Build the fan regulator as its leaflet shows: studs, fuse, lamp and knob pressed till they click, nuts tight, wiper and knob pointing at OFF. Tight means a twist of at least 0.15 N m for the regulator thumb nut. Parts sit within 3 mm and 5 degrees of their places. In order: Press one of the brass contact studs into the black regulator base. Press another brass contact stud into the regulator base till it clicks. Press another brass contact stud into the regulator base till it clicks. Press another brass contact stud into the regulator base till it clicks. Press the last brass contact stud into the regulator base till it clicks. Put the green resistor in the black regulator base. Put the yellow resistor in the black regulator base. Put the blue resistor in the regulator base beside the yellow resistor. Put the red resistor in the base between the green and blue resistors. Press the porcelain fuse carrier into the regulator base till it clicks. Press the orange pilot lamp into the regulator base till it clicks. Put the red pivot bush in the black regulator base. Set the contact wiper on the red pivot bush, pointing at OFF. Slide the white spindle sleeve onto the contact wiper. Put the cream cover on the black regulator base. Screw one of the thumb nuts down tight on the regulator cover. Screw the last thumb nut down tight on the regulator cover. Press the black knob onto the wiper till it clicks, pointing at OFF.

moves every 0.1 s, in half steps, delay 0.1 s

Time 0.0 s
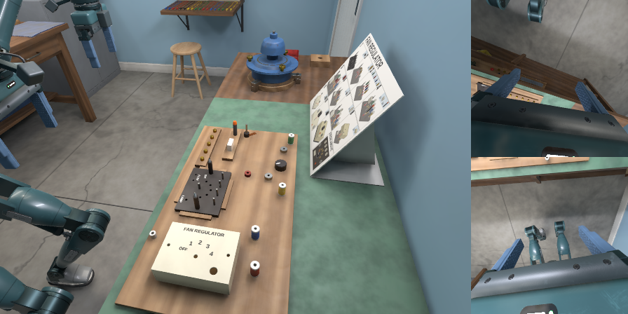C540 R406573349500600500496500400110e369531285 L405571448500600500503500600110e342523488

hold
B503501499
B511502497
B523504493
B535505490
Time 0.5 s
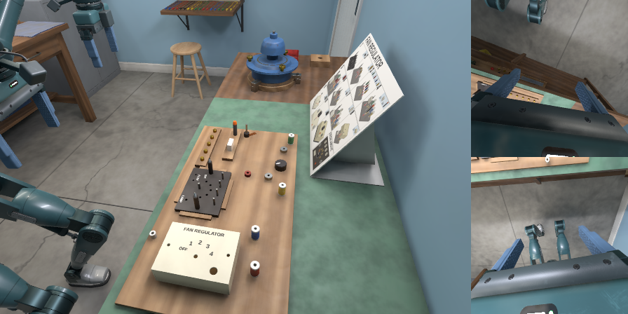C540 R409573349500600500495500400110e370531286 L408571448500600500504500600110e344523488

B545507487
B553508485
B559509482
B564509481
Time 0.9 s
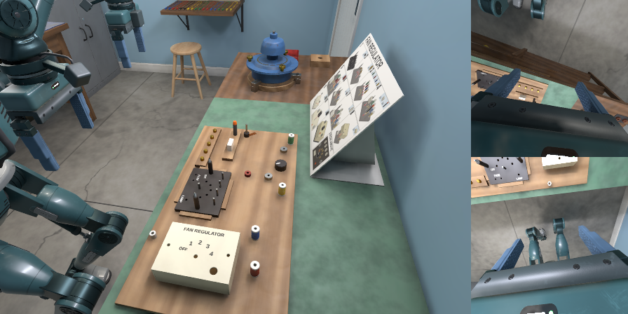C540 R428573346500600500491500400110e385531285 L431571446500600500508500600110e366523488

B566510481
B565510481
B563510481
B559509483
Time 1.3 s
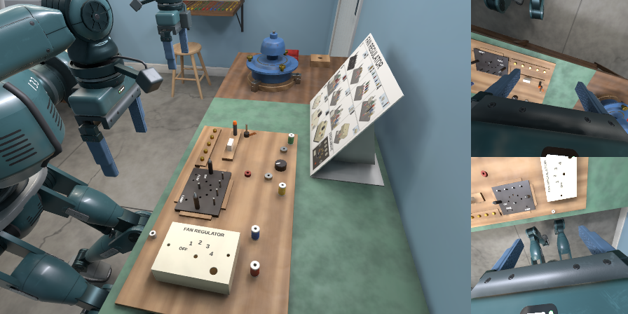C540 R454573342500600500485500401110e408531283 L463571441500600500514500599110e401523487

B552508485
B544506487
B534505490
B523504493
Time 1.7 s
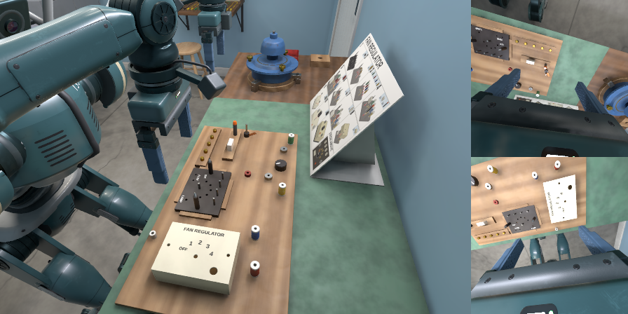C540 R475573338500600500481500402110e426531281 L488571436500600500518500598110e429523485

B512502496
hold
hold
hold
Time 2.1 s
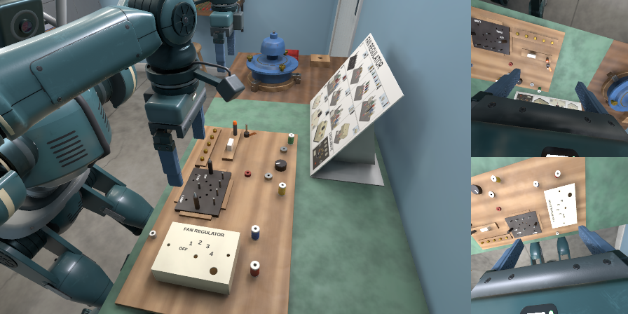C540 R479573336500600500480500402110e432531280 L493571435500600500519500598110e437523484

hold
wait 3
L501500502
L500500506500498500500
L500498513499496498500
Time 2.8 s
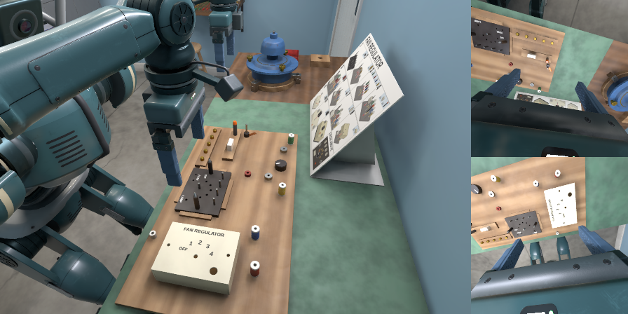C540 R478573337500600500480500402110e431531280 L493571435500600500519500598110e437523484

L498498520499494498500e486502509
L497498524497492499500e481502513
L497496528497490497500e478504516
L497496535497488497500e475508519
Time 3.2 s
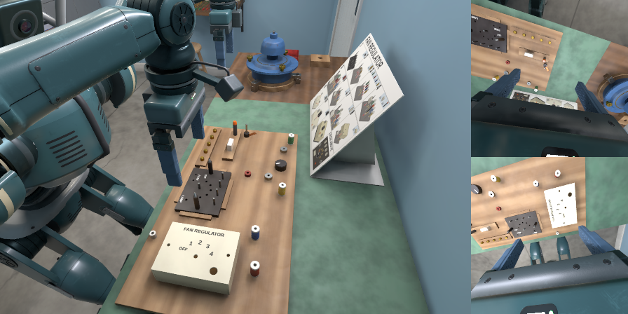C540 R478573337500600500480500402110e431531280 L492571438501600499516501599110e434524486

L497498541497486497500e471510522
L495500544495484497500e470512525
L492502547493484498500e466516526
L491506549492484496500e465522528
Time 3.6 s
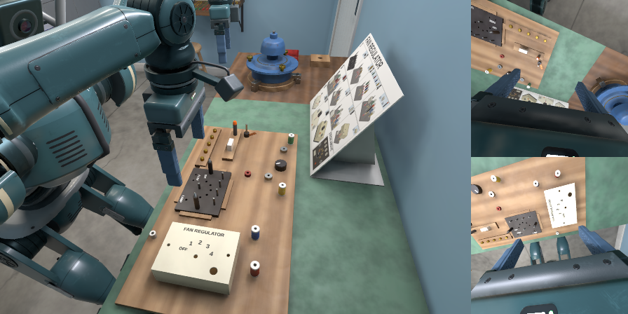C540 R478573337500600500480500402110e431531280 L491571447504600496505504600110e428526491

L489508550492484496500e463526529
L487512549491484499500e464528531
L486516547489484499500e466532530
L487522542487484500500e468538530
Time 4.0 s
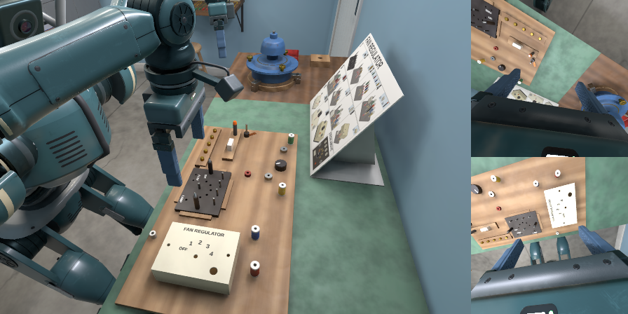C540 R478573337500600500480500402110e431531280 L489573458507599490493511599110e420532497

L487526538485484501500e470544529
L486530534485486501500e474548530
L487534525484488501500
L489540516484492503500
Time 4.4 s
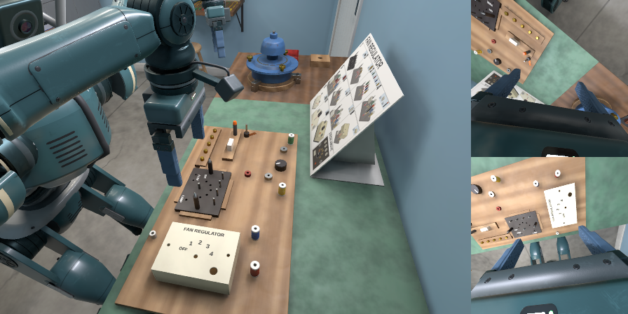C540 R478573336500600500480500402110e431531280 L487577465508598481483520596110e414541504

L492542509482494504500e490556522
L493544498482496504500e497564522
L496544489484500503500e506564519
L499542479484502503500e515560514
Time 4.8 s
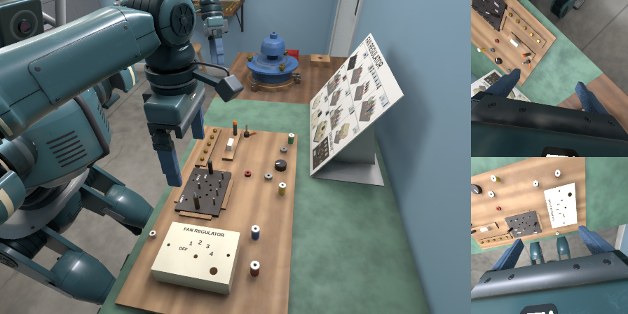C540 R478573336500600500480500402110e431531280 L484586468508595468477533592110e411554509

L503542470485504505500e520556510
L504540461487508504500e525550506
L504534454489510504500e533550504
L505528450491512503500e539546502
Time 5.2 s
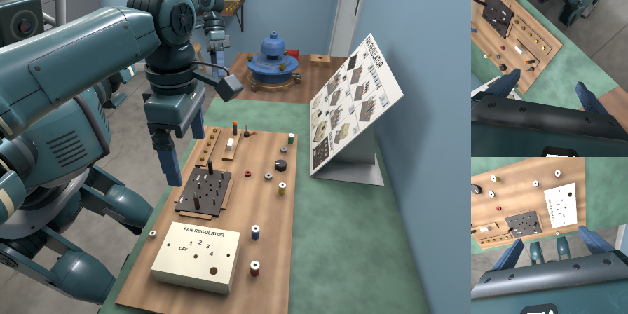C540 R478573337500600500480500402110e431531280 L485596461504590457479543588110e415566512

L505526446494514502500e543532496
L505522444496516501500e547522495
L503518444499518503500
L503514444503518501500
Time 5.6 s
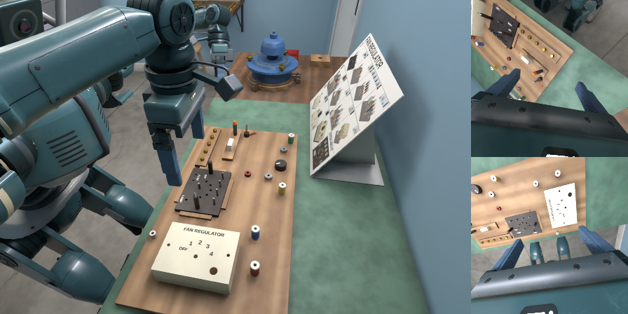C540 R478573336500600500480500402110e431531280 L486602450497588452488547587110e424573511

L501512447506516498500e550508486
Re499496498 L500508449508516498500e544492486
Re498498501 L498506456508516498500e541482484
L498504456511518496500e544478479
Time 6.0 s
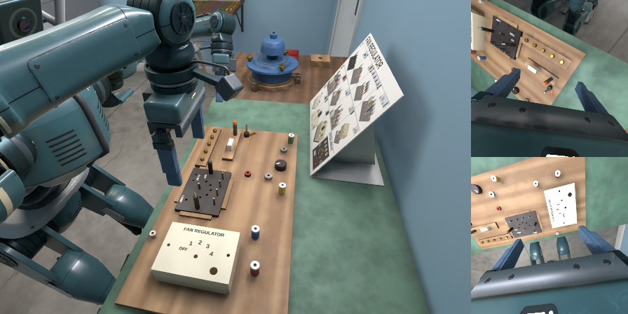C540 R479573336500600500480500402110e432530280 L486604439492589456498544590110e434575508

L498502461516518497500e544470479
L497500472515514495500e536468480
L498500480515510495500e528468482
L499500485517508494500e522464484
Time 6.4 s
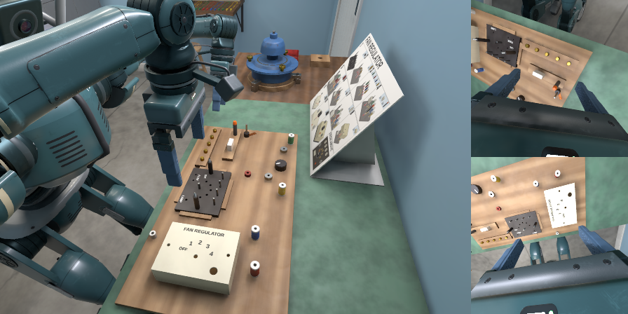C540 R479573336500600500480500402110e431530280 L486605432489593465509536593110e442569504

L499500490517508494500e520464483
L498498494517508494500e516466484
L500498500517506494500e512466486
L501498504515504493500e504464488
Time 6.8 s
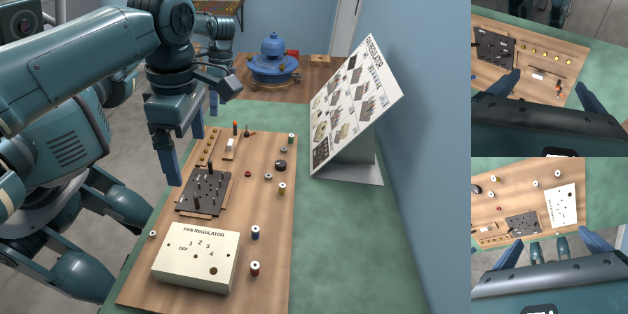C540 R478573337500600500480500402110e431530280 L486605429492598479517522596110e447562501

L502496506513502494500
L502496506513500494500e501470489
L502496508513500496500
L502496508511500496500e499470490
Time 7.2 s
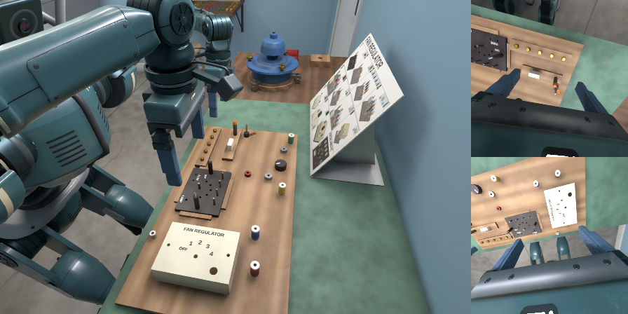C540 R478573337500600500480500402110e431530280 L486604430495599489520512597110e448555499

L501496510509500497500e498474492
L501496508507500496500e494480496
L500498506506500498500e497488497
L501498504506500498500e499490496
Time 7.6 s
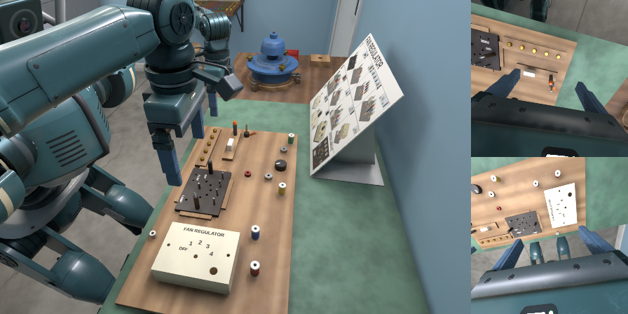C540 R478573337500600500480500402110e431530280 L486603432499600497520503598110e447550497

Le499492498
hold
L501500502
hold
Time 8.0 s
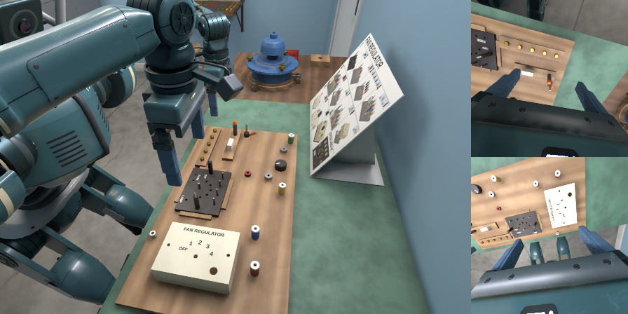C540 R478573337500600500480500402110e431530280 L486603433500600500520500598110e447548496

L500500500
hold
hold
R494496487500500500460 L495508504500500500460
R485494473500500500460 L490520509500500500460e496524512
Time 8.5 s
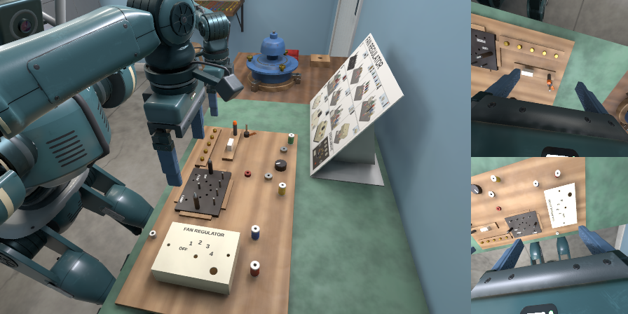C540 R478573337500600500480500402110e431530280 L486603433500600500520500598110e447549497

R474508454500500500460 L486540515500500500460e494546521
R467528437500500500460 L485556518500500500460e493556523
R460546425500500500460 L487564517500500500460
R457556421500500500460 L489564512500500500460
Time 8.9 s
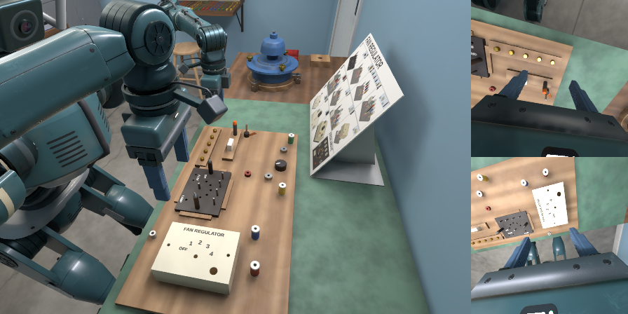C540 R473577325500600500480500402072e425533272 L484613436500600500520500598079e446557500

R458564423500500500462 L492552509500500500460e494532513
R462570428 L496536506500500500461e498524507
R465572440 L499518503
R474572452 L500506500
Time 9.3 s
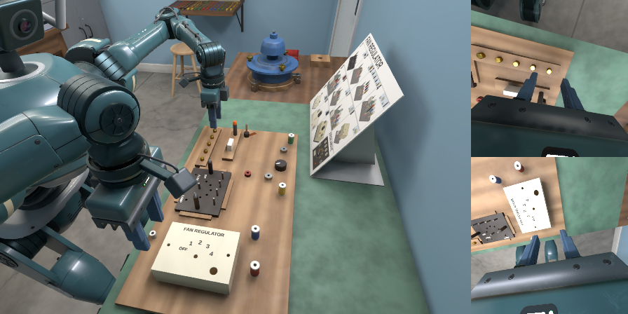C540 R464591309500600500480500402036e413544258 L482622438500600500520500598043e444564503

R484558470
R491544486 L500500500
R496522495
hold
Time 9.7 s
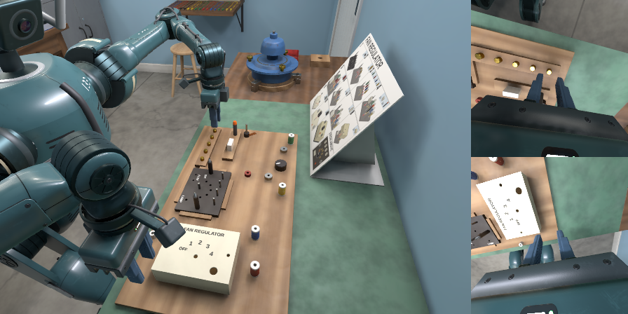C540 R461602304500600500480500402030e407553252 L482623438500600500520500598026e444564503

R500500500
hold
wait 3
L496514499
L489530497
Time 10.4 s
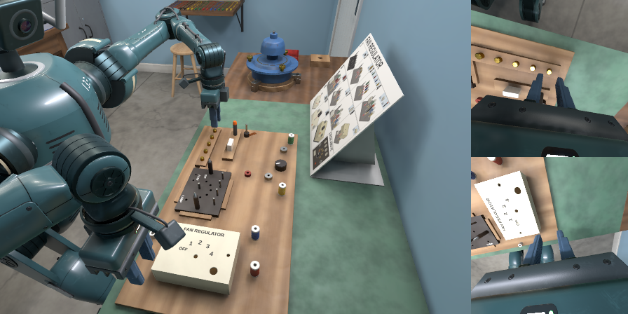C540 R461603304500600500480500402030e407553252 L482623438500600500520500598026e444564503

L491536499
L496532499
L500518500
hold
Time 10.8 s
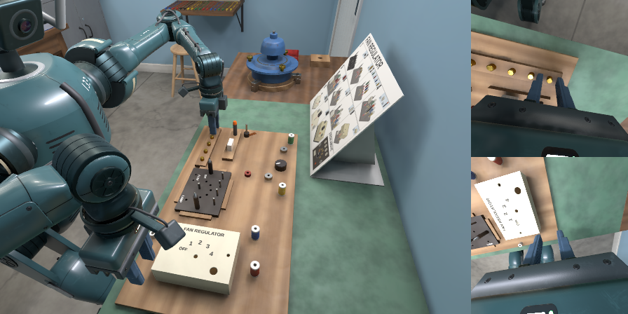C540 R461603304500600500480500402030e407553252 L481630437500600500520500598026e445566503

hold
L500500500500500500474
hold
hold
hold
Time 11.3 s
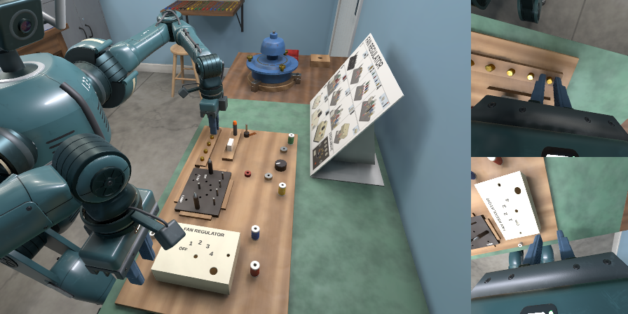C540 R461603304500600500480500402030e407553252 L481630437500600500520500598013e445566503

hold
hold
L500498500
L500484500
L501466496
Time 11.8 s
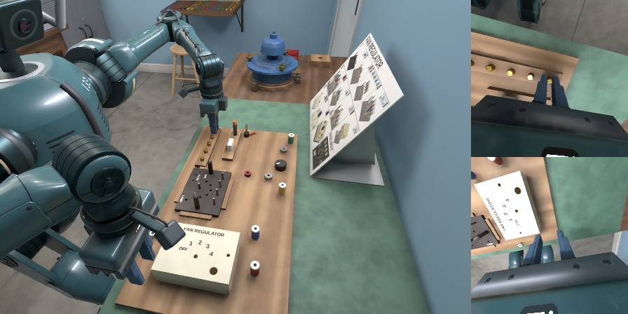C540 R461603304500600500480500402030e407553252 L481630437500600500520500598010e445566503

L500448481
L498438463
L498436437
L496440417
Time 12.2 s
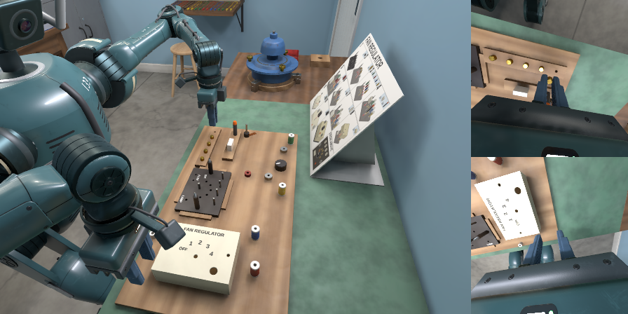C540 R461603304500600500480500402030e407553252 L481620433500600500520500598010e447562501

L497448406
L495456403
L494466399e552444415
L495472396e548448408
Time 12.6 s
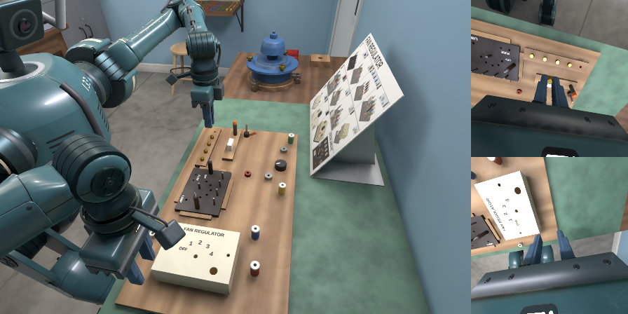C540 R461603304500600500480500402030e407553252 L480607412500600501520499598010e460550487

L497484394e545460405
L497500396e542474402
Re498494501 L496526404e539490407
L496550417e538506416
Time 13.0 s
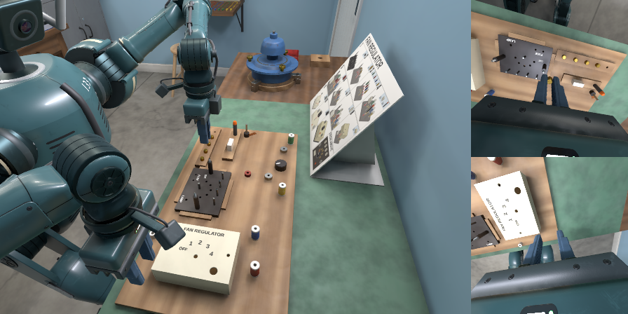C540 R461603304500600500480500402030e407553252 L479605389500600501519499598010e470540466

L498570448e532522443
L501578477e524530469
L501566496e515528487
L500548500e511520494
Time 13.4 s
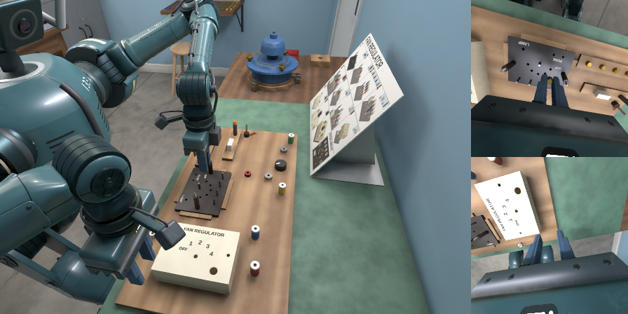C540 R461603304500600500480500402030e407552252 L479618380500600501519499598010e477544452

L500524500
hold
hold
L501500502
hold
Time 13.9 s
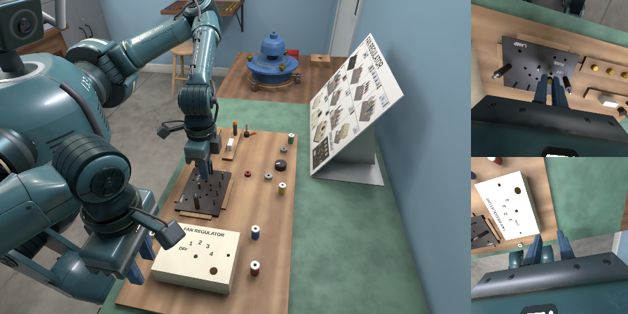C540 R461603304500600500480500402030e407552252 L479624380501600500520499598010e478546451

hold
hold
L499506503
L497512505
L497516505
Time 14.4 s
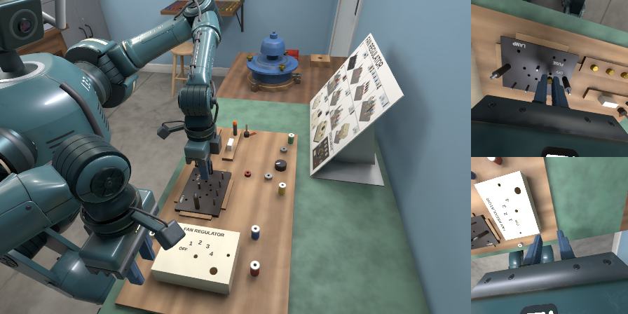C540 R461603304500600500480500402030e407552252 L479625380501600500520499598010e478547451

L499516503
L500514500
L500512500
L500510500
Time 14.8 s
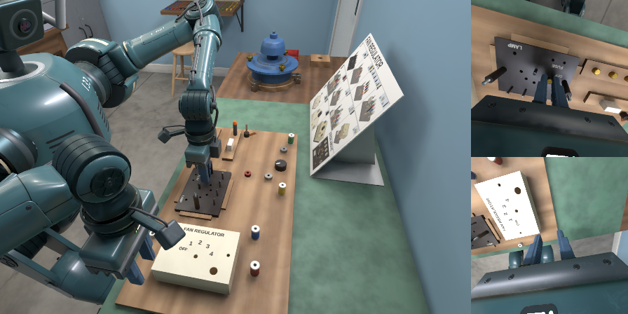C540 R461603304500600500480500402030e407552252 L479628381501600500520499598010e479548451

L500512500
L500512500
L500514500
L500518500
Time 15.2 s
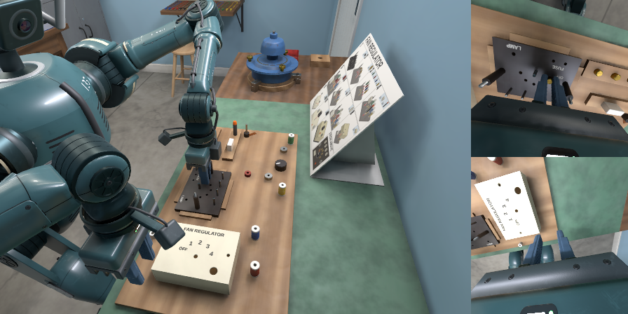C540 R461603304500600500480500402030e407552252 L479630381501600500520499598010e480549451

L500524500
L500526500
hold
L499514503
